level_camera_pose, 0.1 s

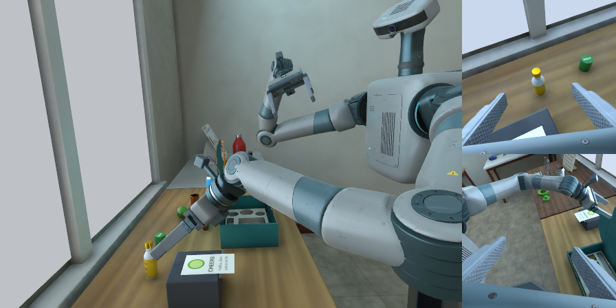R 205 20 929, -2 56 -83, -89 36 26, 118. L -159 317 619, -71 67 23, 30 0 95, 116. Base. Camera 1248, -1 18 98, 100 5 0
R551505482498556417411536526118 L460579405429567523530500595116 B500500500

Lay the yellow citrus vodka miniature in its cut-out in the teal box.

R542511494484567427418532547112 L458585405429567523530500595110
